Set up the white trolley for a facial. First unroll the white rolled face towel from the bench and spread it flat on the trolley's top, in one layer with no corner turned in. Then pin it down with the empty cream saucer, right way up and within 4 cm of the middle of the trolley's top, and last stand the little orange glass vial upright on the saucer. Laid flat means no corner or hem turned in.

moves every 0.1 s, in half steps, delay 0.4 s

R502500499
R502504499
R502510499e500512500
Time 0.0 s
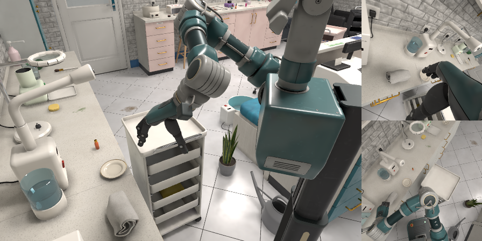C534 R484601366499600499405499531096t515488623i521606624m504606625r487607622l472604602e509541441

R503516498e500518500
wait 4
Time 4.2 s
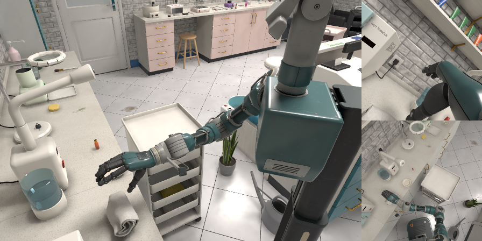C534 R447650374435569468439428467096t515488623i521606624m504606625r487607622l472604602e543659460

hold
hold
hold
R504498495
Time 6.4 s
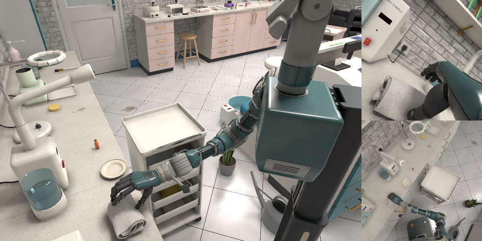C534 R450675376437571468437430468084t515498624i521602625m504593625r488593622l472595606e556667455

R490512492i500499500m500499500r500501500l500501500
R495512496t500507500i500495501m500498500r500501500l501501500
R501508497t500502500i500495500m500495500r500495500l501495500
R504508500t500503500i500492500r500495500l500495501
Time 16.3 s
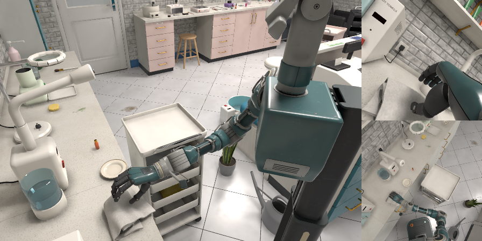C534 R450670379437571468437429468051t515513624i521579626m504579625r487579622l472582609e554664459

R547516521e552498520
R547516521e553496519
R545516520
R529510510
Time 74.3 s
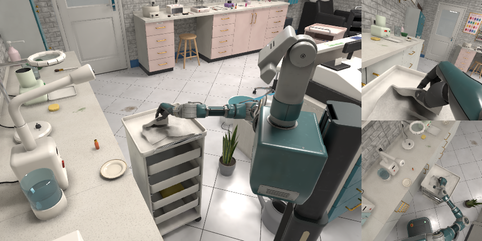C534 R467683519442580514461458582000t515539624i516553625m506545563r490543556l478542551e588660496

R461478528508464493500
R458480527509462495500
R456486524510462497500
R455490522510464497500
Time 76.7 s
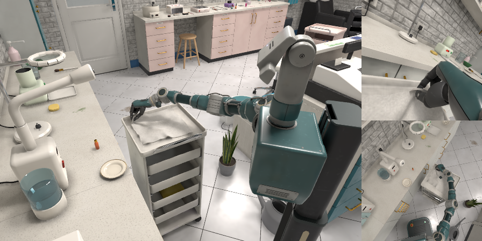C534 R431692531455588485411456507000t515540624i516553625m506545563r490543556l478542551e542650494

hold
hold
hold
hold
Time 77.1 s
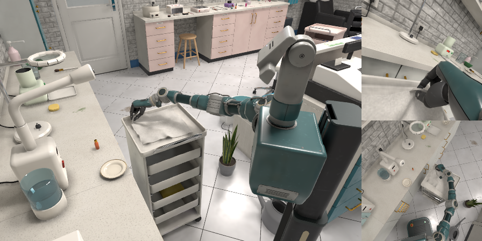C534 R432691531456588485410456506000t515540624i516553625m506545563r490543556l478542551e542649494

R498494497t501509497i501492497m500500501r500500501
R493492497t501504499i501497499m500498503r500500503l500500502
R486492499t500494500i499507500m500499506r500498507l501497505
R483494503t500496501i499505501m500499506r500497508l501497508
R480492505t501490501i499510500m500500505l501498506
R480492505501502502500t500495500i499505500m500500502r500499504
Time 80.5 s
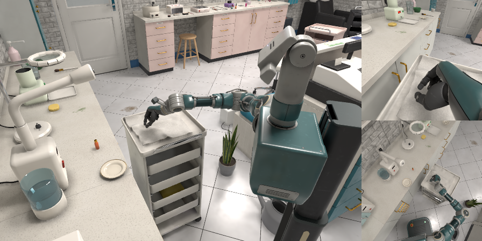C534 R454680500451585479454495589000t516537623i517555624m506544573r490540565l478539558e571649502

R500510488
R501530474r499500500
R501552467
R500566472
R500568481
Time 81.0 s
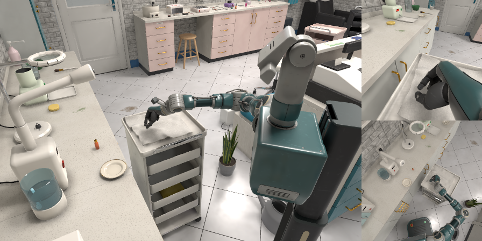C534 R454681500451585479454495589000t515536624i516558626m506544575r490540566l478539559e571649502

R501554490e501518490
R505534492e502508496
R510520485
R516510472
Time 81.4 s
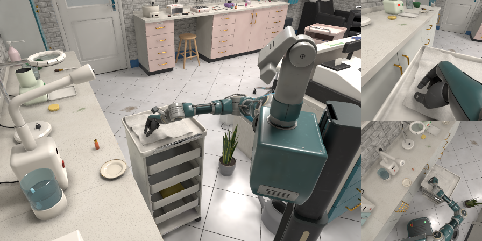C534 R454694495451585479454495588001t515535625i516558626m507544575r490540566l478539559e571655499

R521504462t499499500
R524504458
R522504459499500498500t498498500i499500499
R517504469t498497500
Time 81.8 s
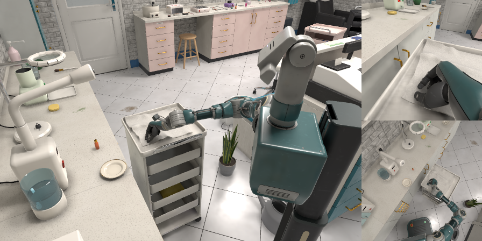C534 R455698492451585479454495589000t516537624i516559626m507544575r490540566l478539559e572657499

hold
Rt498496501
Rt498498500
Rt500503499i501495499m500500498r500500499l501500499
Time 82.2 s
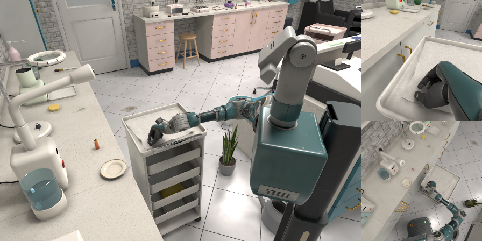C534 R459699486451585479454495589000t516537624i516559626m507544575r490540566l478539559e574658498

R502490496t500508497i502491497m500500497r500500497l501500497
R502470496t500509498i502490497
R514456503t500507498m500500497r500500497
R533456516i500496499m500500497r500500497l501501498
R559468532501502497500t499494502i499505502m500500503r500500502l500500502
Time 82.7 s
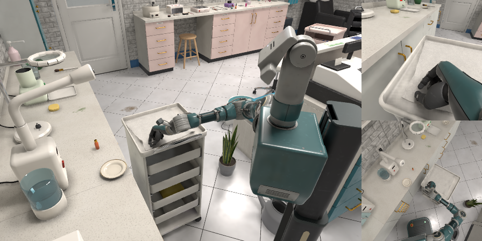C534 R459698485451585479454496589000t516539623i517555624m507544573r490540565l479539558e574658498

R580482548502504496500m500500502r500501503l500499502
R591492555502504496500e585404529
R597496557502504496500m500500501r500500502l500500502
R585496549500504496500
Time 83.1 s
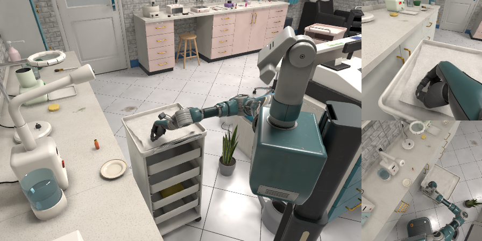C534 R465691488452585480454496589000t516541623i517554624m507544571r490540562l479540556e580651502

R549498527t500499500
hold
R499502498
hold
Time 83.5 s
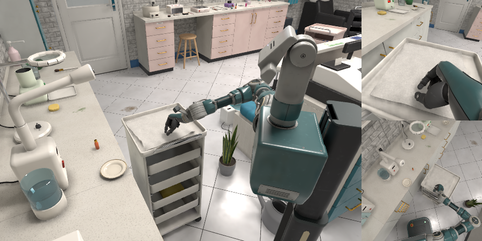C534 R484689500453587482457495590000t515536624i516558626m507544574r490540566l478539559e596631506

hold
hold
R518498508
R537498520502502499500
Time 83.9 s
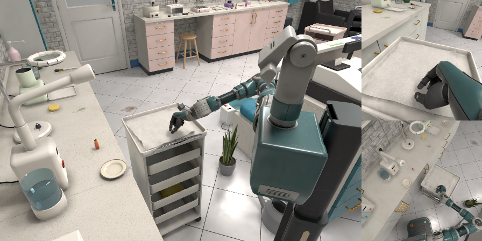C534 R486690501454587482457496590001t515535624i516558626m507544574r490540566l478539559e597628506

R558496535
R572496543501502497500
R580498548501504497500
R577504547502504496500
R554524533
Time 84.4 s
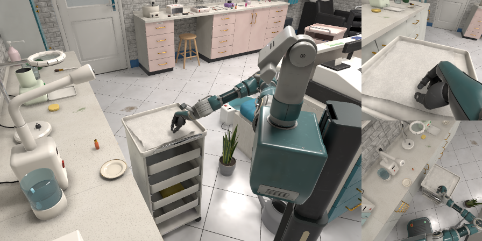C534 R490689504454587483458496591001t515535624i516558626m507544574r490540566l478539559e601618507

R528542516
R508546502
R503534498
R509520492
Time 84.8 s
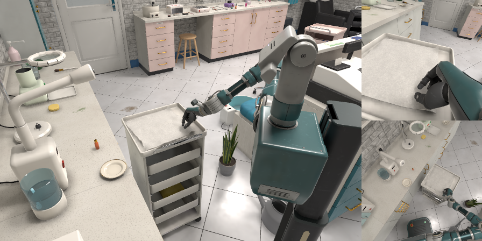C534 R506690514455588485459495591001t515535624i516558626m507544574r490540566l478539559e604600504

R520510486
R525506480
R527506479499502498500i499500500
R521508485
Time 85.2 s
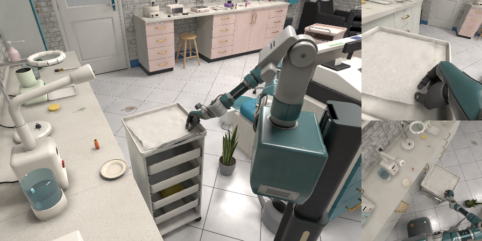C534 R508698515455588484459496591001t515535624i516558626m507544574r490540566l478539559e604605505

R514508492t498497501
hold
Rt498497500i500500499
R502506496l500500501
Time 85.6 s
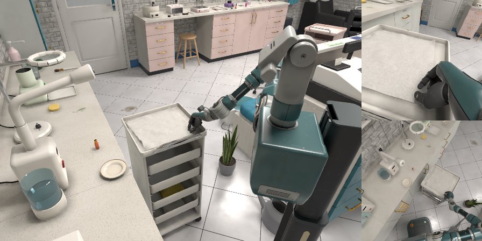C534 R511698512456588485459495591000t516537624i516558626m507544574r490540566l479539559e604602504

R502490496t497497500
R501472495
R490452494
R475440489t501501500
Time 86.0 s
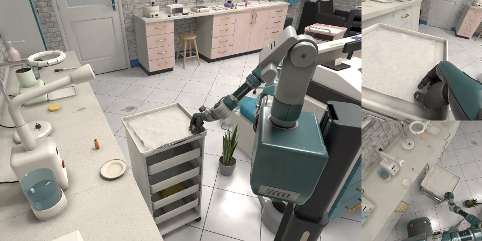C534 R513698512456589485459495591000t516536624i516558625m507544574r490540566l479539559e605602504

R452440482i500500501
R433442477
R420442471500498500500t501501500
R417440470
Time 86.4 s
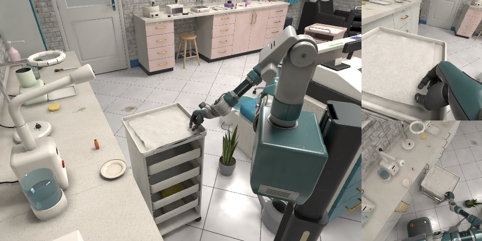C534 R511690511456588485460496592002t513533624i516558625m507544574r490540566l479539560e605596503

R416440473501498502500
R419442474
R427446476
R436452478
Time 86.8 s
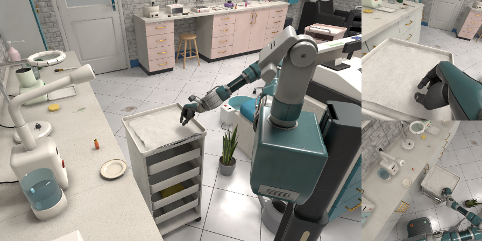C534 R496678506456588485460496591001t515535624i516558626m507544574r490540566l479539560e602604505

R449462481
R465474484
R483486491
R495494496
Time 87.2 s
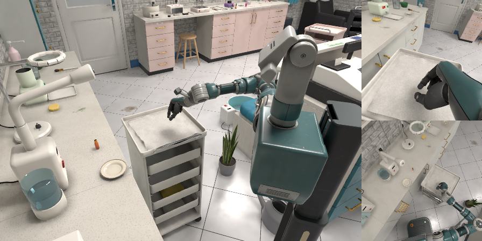C534 R481668502455588484460496591001t515535624i516558626m507544574r490540566l479539560e593635506

hold
hold
hold
hold
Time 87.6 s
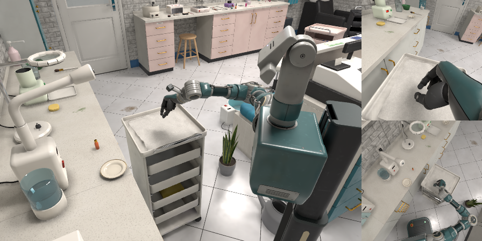C534 R476664500456588484460496591001t515535624i516558626m507544574r490540566l479539560e587641505

R501500497
R502500499
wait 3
Rt500498500i499504500m500500501
Rt500482503i499522501m499504512r500500505
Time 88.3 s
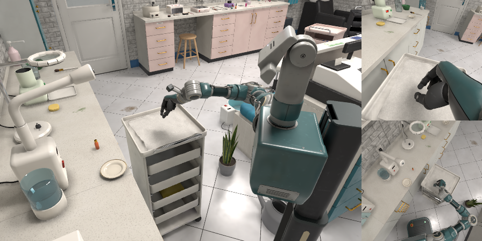C534 R476665500455588484460496592001t515535624i516558626m507544574r490540566l479539560e587641505

Rt499459500i499549495m497527535r498510529l500499514
Rt500444490i504562484m497563538r495545548l497519540
Rt501448482m498578522r497577538l492561540
R501500497t500465482i505523488m500558503r495578511l488584511
Rt500483487i503509493m501527494r502547493l493565488
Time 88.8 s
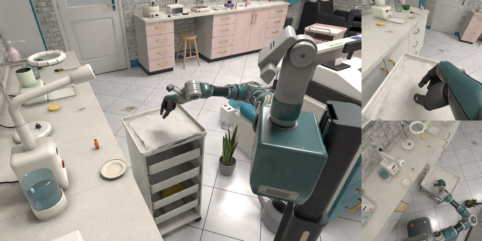C534 R476664501455588484460496592030t515519627i515579627m506548588r490540575l479538563e587641505

Ri502506496m501512495r502517493l499529483
Rt500498497r503509495l502507492
R495498487502500499500t500499500i501502499m500504498l501504495
R483498468502500496500t500500501l499504495
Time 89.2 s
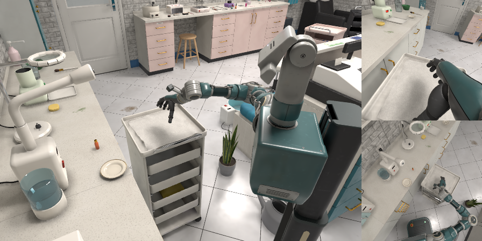C534 R476665501455588484460496592096t515466609i520625610m504624612r485622610l468616594e587641505

R470500441503500493500t500501501i500498502m500499501r500500501l499502498
R457498421505500492500t500504502i500496502m500498501r500499501
R450498409507500491500t500501500i500499501m500499500r500497502l501499502
R447498403507500489500t500503502i500498501m500499500
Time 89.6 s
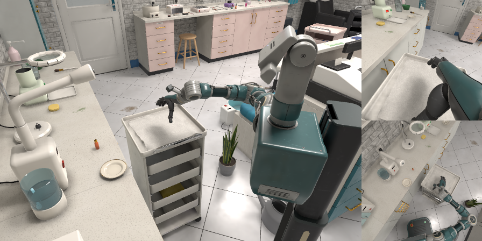C534 R474665498456589485460496592096t515464607i521629608m504630609r488630605l470623586e583644505

R446500402507500489500t500499500i500499501m500499502r500498502l501498502
R447500399506500490500i500499500m500501500r500498502l500499502e384520450
R447500399506500490500t500501501i500498501m500499500r500497503l501498502e390510444
R446498402506502490500t500503503i500498502m500496503r500498502e393504438
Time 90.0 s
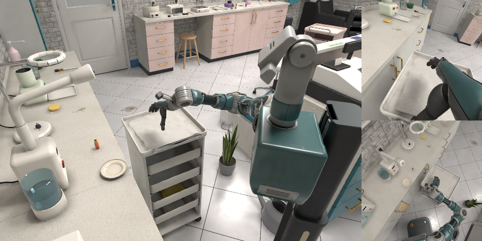C534 R466665483461591488460495591096t515466608i521627609m504628609r488628607l470623585e568652500

R446500402506502490500t500504504i500497503m500495504r500497502l501498502e399500432
R445500400507500491500t500504504i500497503e403494427
R444504403507500491500t500503503i500497503m500497503r500498502l500501500e411490425
R439510409507500491500t500501500i500499500m500501500
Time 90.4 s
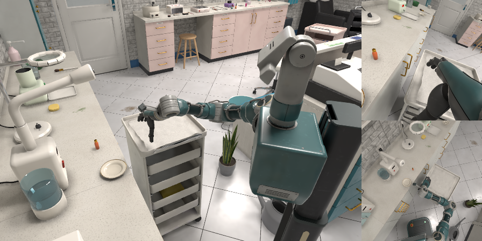C534 R455665463468594492460495591096t515466609i521625610m504628610r488625609l471620589e544657490

R432518422503500493500t500502501i500498501m500499501r500498502l500499501
R431528439t500502501i500498501m500498502l500499501
R438530458500500500500t500501501m500498501
R453526472t500498499i500500501m500498501
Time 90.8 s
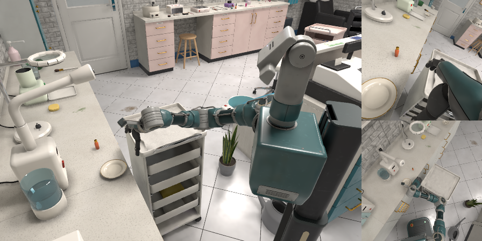C534 R443666444475597496460493591096t515471613i521622614m504623614r488623611l471618591e524656475

R472516484t500498499i500501500
R489506493t500503502i500499501m500498502
Rt500501500m500501500
Rt500504502i500497502m500499500
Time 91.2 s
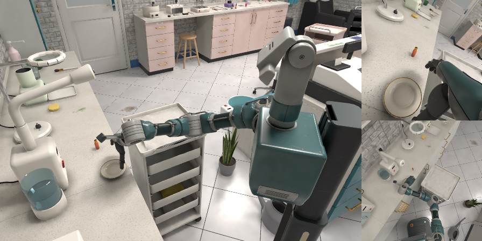C534 R430671433478597497460493591096t515473614i521620615m504622616r488621613l472617592e512655461

Rt500500499i501500500
R495508496t500500501i501500500m500499501r500499501l500499501
R482520492i500501500
R475534489t500499500i499500500m500499501
R479542492e496504486
